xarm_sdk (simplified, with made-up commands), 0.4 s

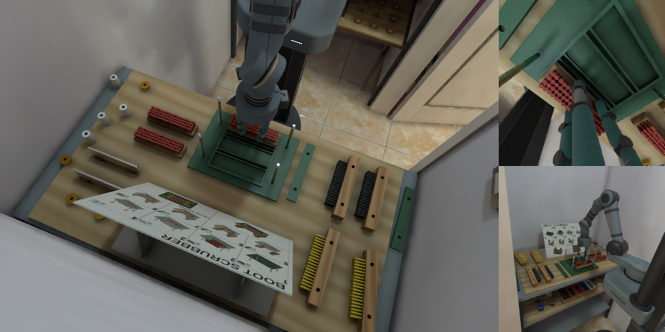R 445 87 74, -12 -4 -99, 99 -1 -12, 46. Base. Camera 887 205 838, -40 -11 -91, -37 93 5
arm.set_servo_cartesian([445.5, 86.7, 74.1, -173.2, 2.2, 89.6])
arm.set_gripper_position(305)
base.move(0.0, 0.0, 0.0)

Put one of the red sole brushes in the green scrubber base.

arm.set_servo_cartesian([445.7, 83.7, 74.7, -173.3, 2.2, 89.6])
arm.set_gripper_position(238)
base.move(0.0, 0.2, 0.0)
